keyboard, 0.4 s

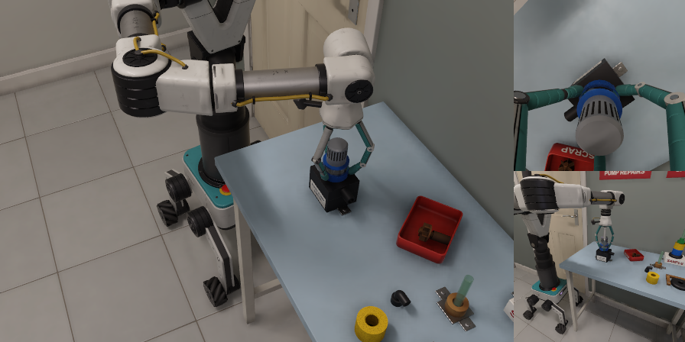R 145 888 824, 0 100 0, 69 0 72, 51, tips 0 -32 199, 28 16 199, -28 17 199. Camera 976, -2 74 68, 100 3 0

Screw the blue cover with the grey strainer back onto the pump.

> e14 x15 index 1 1 0
